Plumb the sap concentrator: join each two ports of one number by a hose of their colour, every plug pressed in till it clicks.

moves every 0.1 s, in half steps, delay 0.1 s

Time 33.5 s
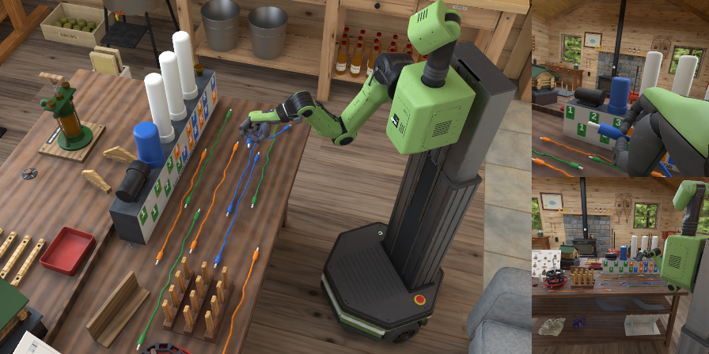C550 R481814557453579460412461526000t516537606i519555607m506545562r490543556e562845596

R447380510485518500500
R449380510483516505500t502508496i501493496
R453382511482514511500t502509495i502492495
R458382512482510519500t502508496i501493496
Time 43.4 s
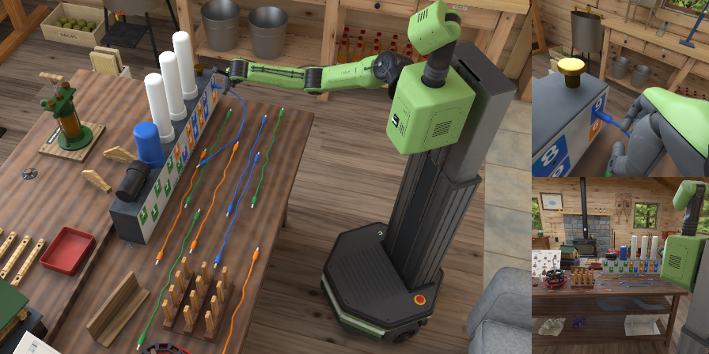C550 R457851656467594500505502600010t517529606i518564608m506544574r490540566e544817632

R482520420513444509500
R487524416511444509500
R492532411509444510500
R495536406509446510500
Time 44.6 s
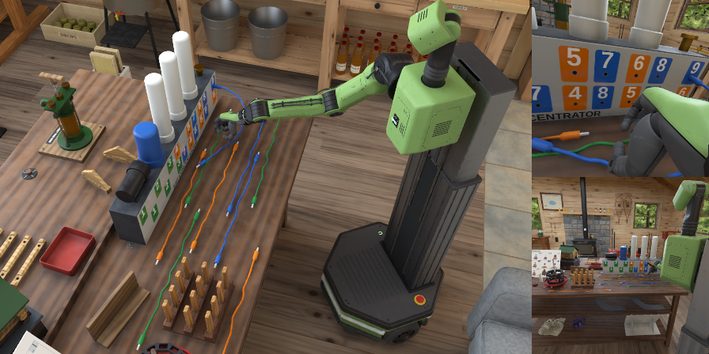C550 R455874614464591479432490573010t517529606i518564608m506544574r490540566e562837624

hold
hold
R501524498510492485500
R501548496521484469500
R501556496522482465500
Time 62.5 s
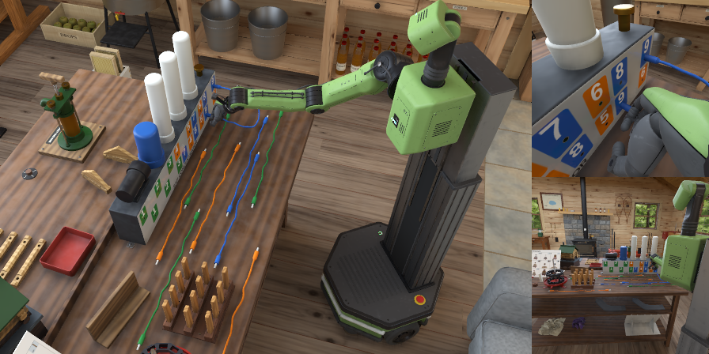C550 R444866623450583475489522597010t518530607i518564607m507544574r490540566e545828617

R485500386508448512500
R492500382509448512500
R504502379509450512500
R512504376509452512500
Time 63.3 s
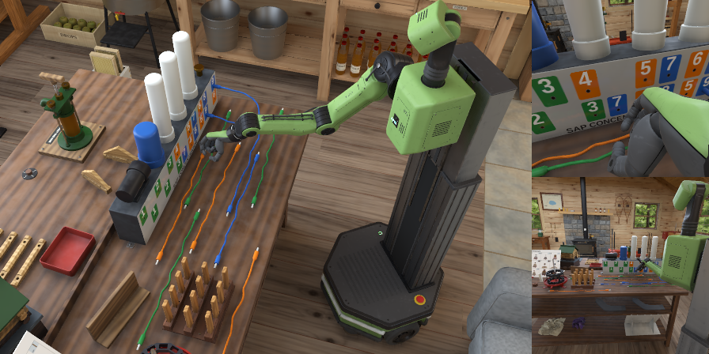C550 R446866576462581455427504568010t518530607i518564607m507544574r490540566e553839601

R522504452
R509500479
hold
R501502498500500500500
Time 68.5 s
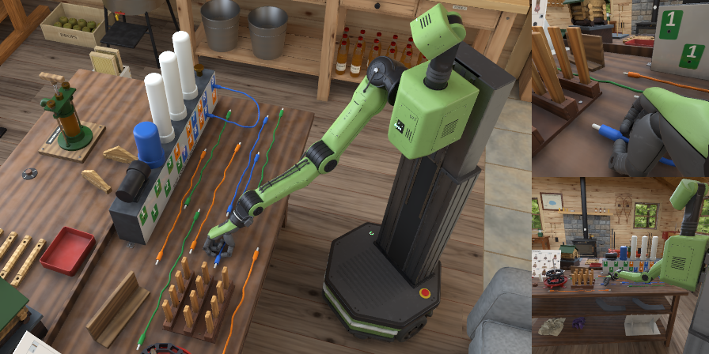C550 R460887486496583444400500506004t518534607i518561608m507544574r490540566e546833551

Rt500501500i501495500
Rt500501498i500497498
Rt500508496i501491495m500500497r500501498
Rt501514492i502486491r500500497
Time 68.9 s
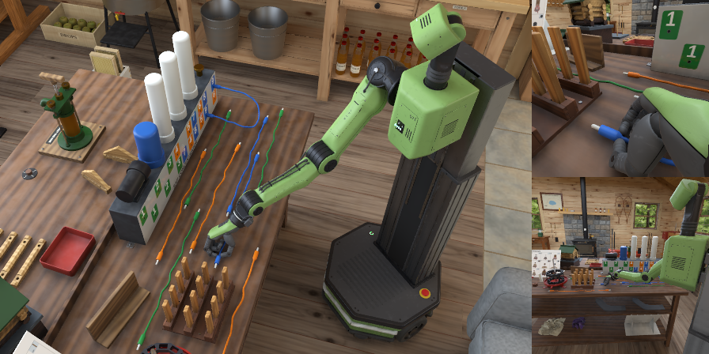C550 R460887486496583444400500507002t518534606i519557608m507544574r490540566e546833551

Rt501516492i503485491m500500497
R502500500500500500500t502516491m500500497r500500497
R507472510498500506500i502487493m500500497r500500497
R509438522495500512500t501512494i501489494m500500497
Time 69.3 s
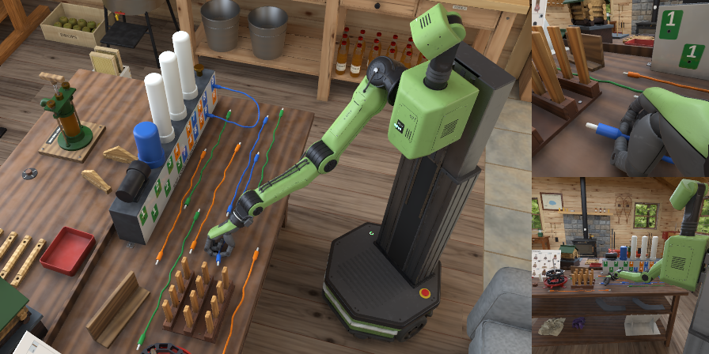C550 R460887486496583445400500506000t518537605i520554606m507544571r490540563e546833551

R512406531491502521500t501507497i501493497m500500497r500500497
R514388535487502525500t501506497i501494497m500500497
R516382537487502525500t501508496i501492496m500500497r500501497
R516380537489502523500t501511495i502490495m500500497r500501497
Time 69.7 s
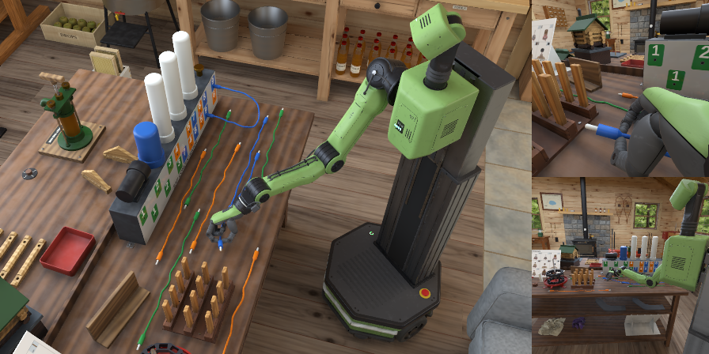C550 R461870491486579440401488508000t517536606i519553607m507544567r490541559e555841559

R518378535493502518500t502512494i502489494m500500497
R518378533497502512500t502514492i501488492m500501498r500501498
R518376533498504506500t502516491i503486491r500501499
R518376531502504500500r500502499
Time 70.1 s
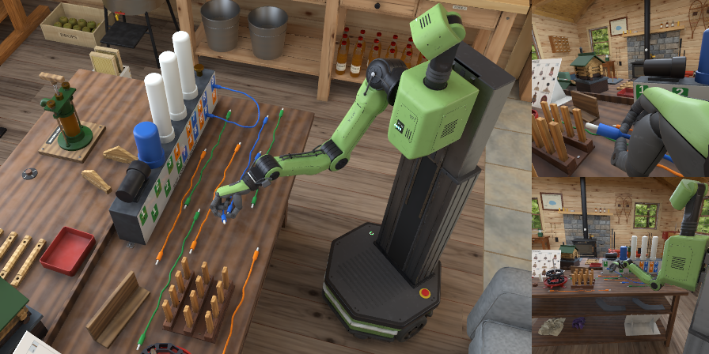C550 R464846499474573437404475510000t517537606i519553607m507544563r490542556e558845565

R520376531504506494500t502515492
R520376531505506490500
R522376531503508490500
R522378529500508492500
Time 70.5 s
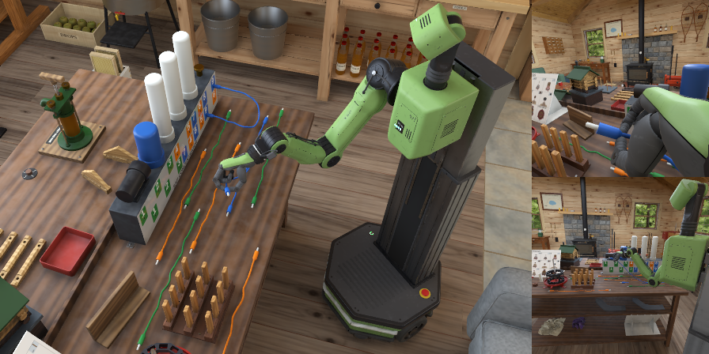C550 R469817507474576440403478515000t517537606i519553607m507545563r490544555e546837563

R524378529494508500500
R524380529490508509500t502513493i503488493m500500499
R524380529485506521500t501509496i501492496
R524380527480504529500t501507497i501494497
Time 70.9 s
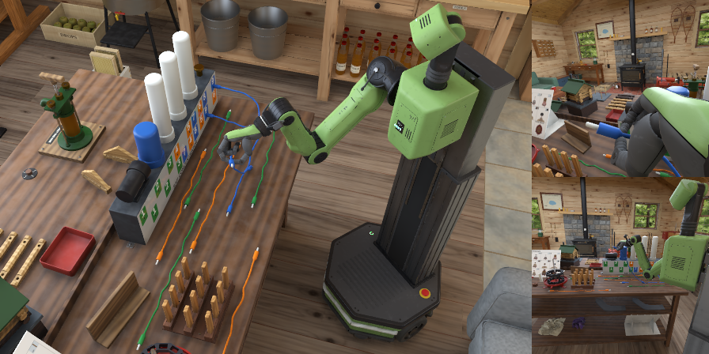C550 R473795512470573438405478521000t518537606i519553607m507545563r490544555e538830560

R525384527478504533500
R525388527478504531500
R525406525481504523500
R519436523489504511500
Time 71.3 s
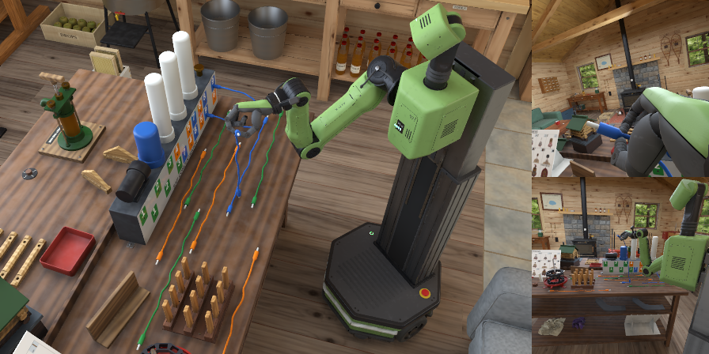C550 R478768518453553429413461529000t517536606i519554608m507545562r490544555e531824561

R503502524498508494500
R486566529505510480500
R478606535509514473500
R476612543511516473500
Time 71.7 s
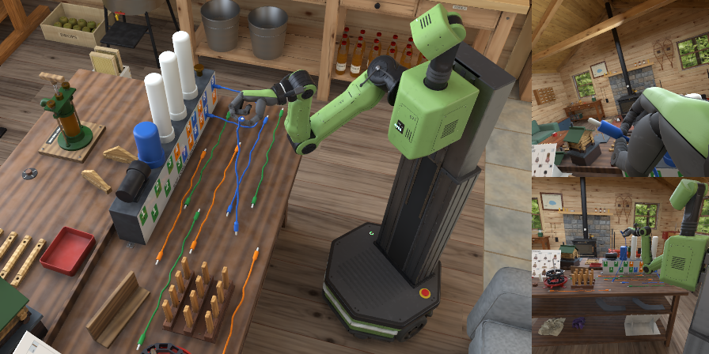C550 R477771523452555432413466535000t517536606i519554608m507545562r490544555e532826568

R469598560519518477500
R458578576525522483500
R446572579523524481500t501508496i501492496
R438578574517526477500t501507496i501493496
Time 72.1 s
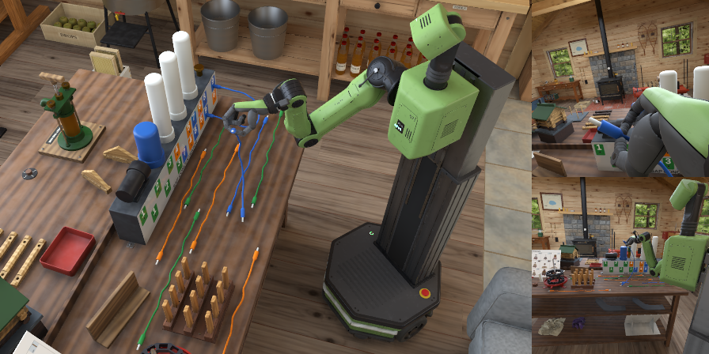C550 R470791537453570447414474543000t517536606i519554607m507545562r490544555e533829584

R433586562507528474500
R431592552497530474500t501509496i502492496
R433596548488534473500t501511495i502490495
R437598550484536473500t501512494i502489494
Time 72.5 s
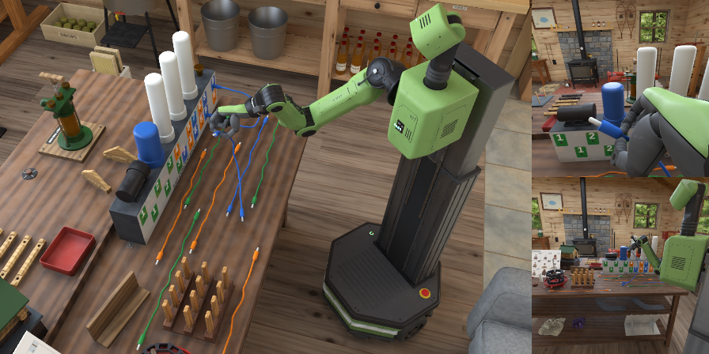C550 R459807548457579457419486557000t517536606i519553607m507545562r490544555e533829590

R447600555483540475500t502513492i502488492
R457602560483544477500t502515491i502486491
R474600570487546477500t502516491
R486596577489546479500
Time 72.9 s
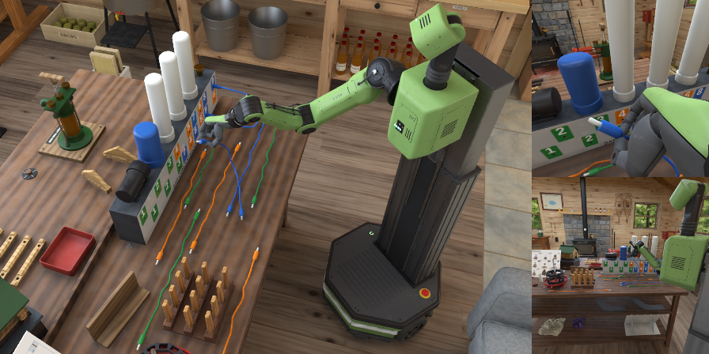C550 R446830560460582459440510580000t518537606i519553607m507545562r490544555e534829594

R501592584493548478500
R511586586497550478500
R519578587501548476500
R525574587503548474500
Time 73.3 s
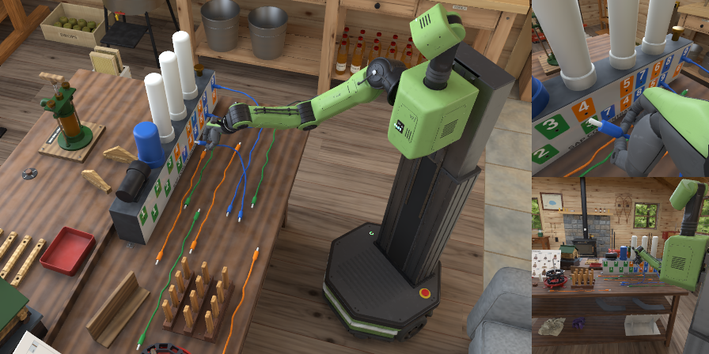C550 R446847575461586468469521593000t518537606i519553607m507545562r490544555e535829598

R527568585505550474500t501513493i502487493
R529566585505550476500t502515492i503486492
R525566587505548478500t502515491
R521570587505546480500t501513493i502488493
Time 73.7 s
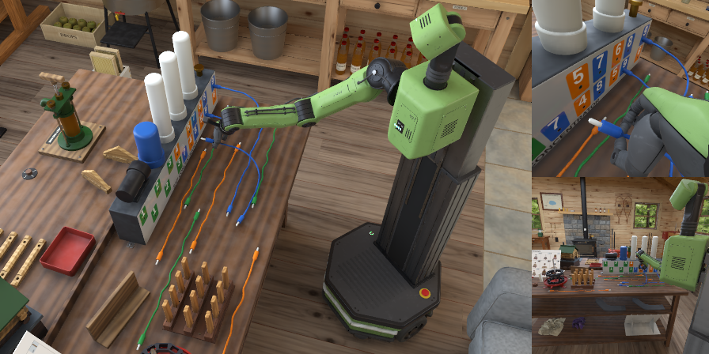C550 R452864595469594484511520597000t518537606i519553607m507545562r490544555e534827601

R506566578503536490500t502514492i503487492
R490560565502522502500t502515491i503486491
R474548545499506512500
R465534528499496518500
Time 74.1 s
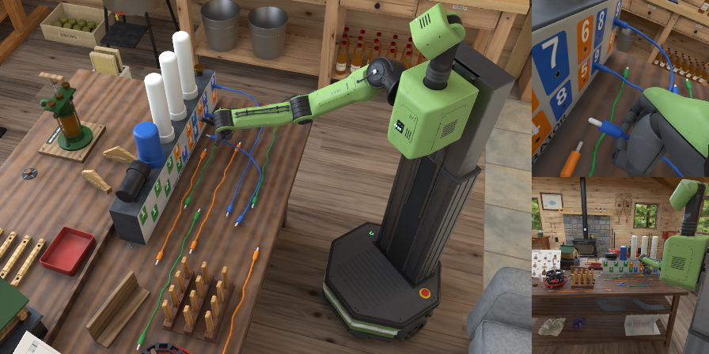C550 R453876609472596492532518593000t518537606i519553607m507545562r490544555e531824601

R467524516497492520500
R472518510499494516500
R484508505499496510500t501513493i502488493
Rt501509496i502492496
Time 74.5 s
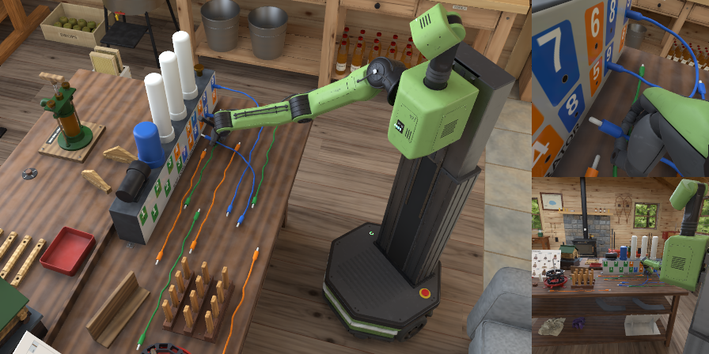C550 R446882613461592489527523594000t518537606i519553607m507545562r490544555e531824601

R500500500t500507497i501493497
R500500500
hold
hold
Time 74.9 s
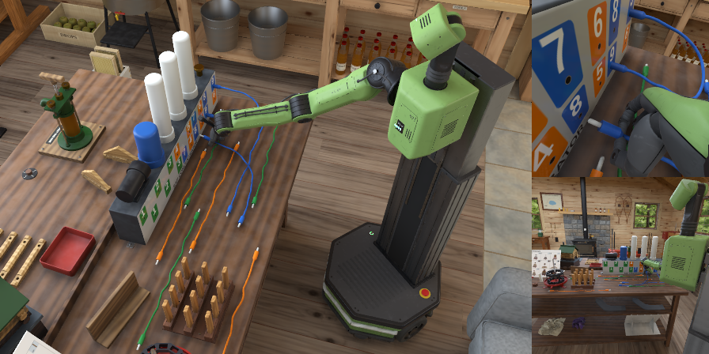C550 R445883614460591489526523594000t518537606i520553608m507545562r490544555e531824601

hold
hold
hold
hold
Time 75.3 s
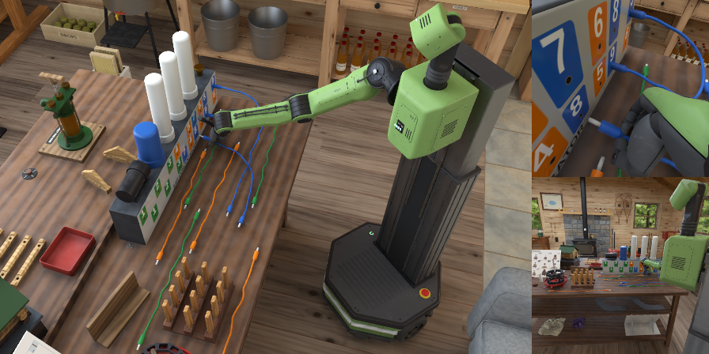C550 R445883614460591489526523594000t518536606i519553608m507545562r490544555e531824601

hold
hold
R496504502
R490506507498500500500
R484504507496500500500
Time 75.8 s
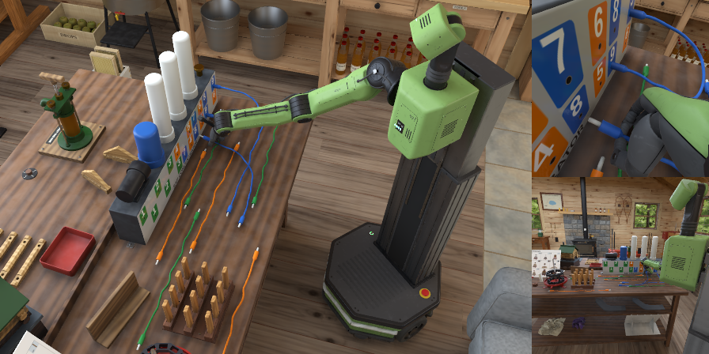C550 R445883614460591488526523594000t518536606i519554608m507545562r490544555e531823601

R482502505
R484500505496500502500
R486498505
R492492502
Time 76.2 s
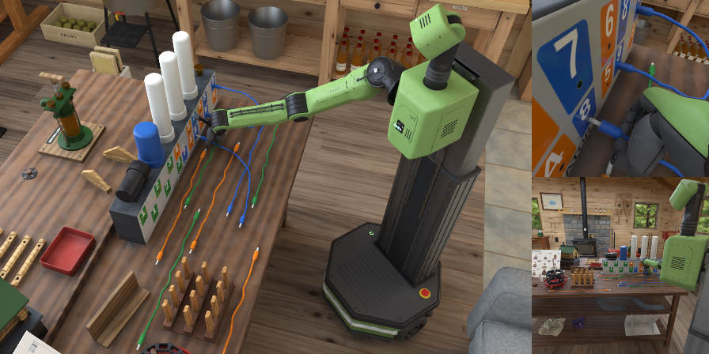C550 R441884615459590486526526593000t518536606i519554608m507545562r490544555e528820599

R498488498
R498484498502500500500t501509495i502491495
R498482500t501511494i502490494
R494480500t502512493i502488493
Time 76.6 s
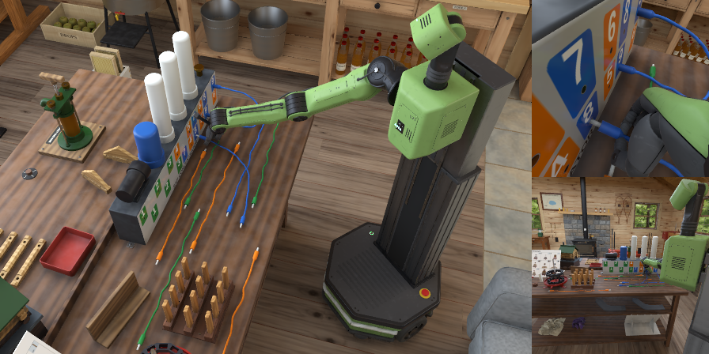C550 R441882615459590486526526593000t517537606i519554608m507545562r490544555e527819599

R490480501t502514492i501487491
R486482503t502515492i502486491
R486486505t502515491i503485490
hold
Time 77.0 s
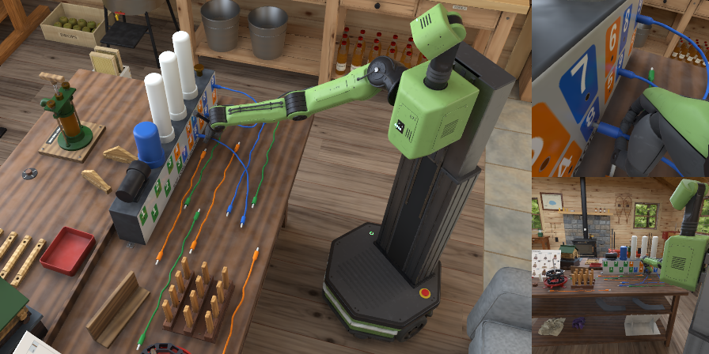C550 R440879615459590486526526593000t518537606i519554608m507545562r490544555e526818599

R492494502
R492494502500500502500
hold
Rt502515492
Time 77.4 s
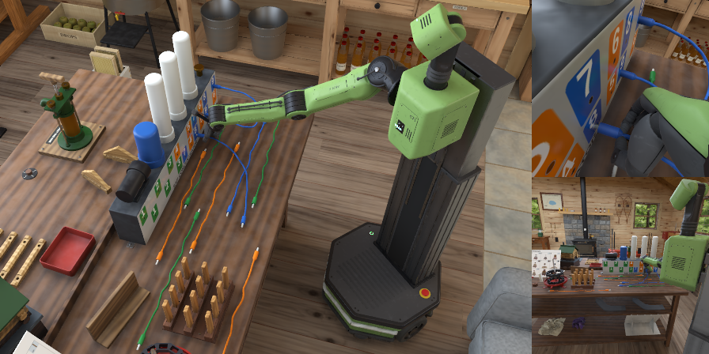C550 R440879615460590486526526593000t518537605i519554608m507545562r490544555e526818599

R486494503498498502500
R480494501496498502500
R476496499494500504500
R476498499494500504500
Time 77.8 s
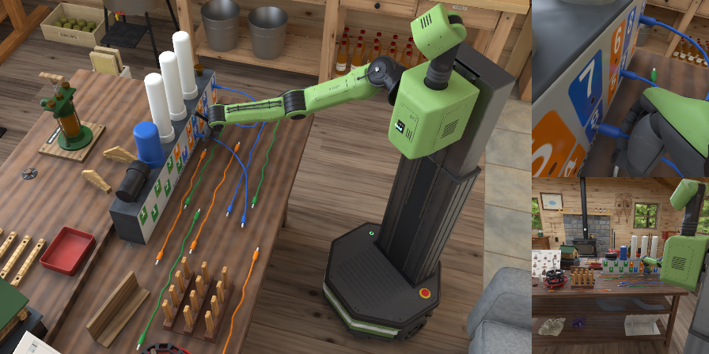C550 R439879615459590484526528593000t517538605i519554608m507545562r490544555e524816598

R480498503
R482496507498498502500
R482494507498498502500i503485491
R482492505
